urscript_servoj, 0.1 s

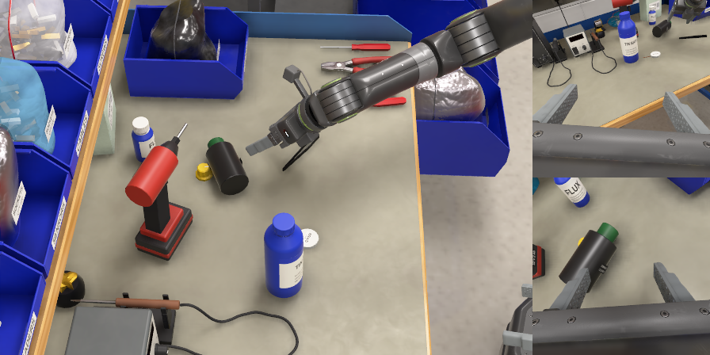R joints 19 40 62 2 -58 -103, 563 -661 77, 36 -60 -72, -93 -28 -23, 81. L joints 20 -10 90 52 -69 104, 585 -40 198, 42 -85 -31, -90 -34 -27, 110. Torso joints 870. Camera 1332 245 1387, -41 -49 -77, -75 66 -2
servoj([0.3282, 0.7049, 1.0841, 0.0408, -1.0139, -1.7905]) # right
rq_move(67) # right
servoj([0.3523, -0.1714, 1.5709, 0.9014, -1.2008, 1.8101]) # left
rq_move(0) # left
set_torso([0.870])

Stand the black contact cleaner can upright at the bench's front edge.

servoj([0.3736, 0.7186, 1.0717, 0.1391, -1.0907, -1.7247]) # right
rq_move(88) # right
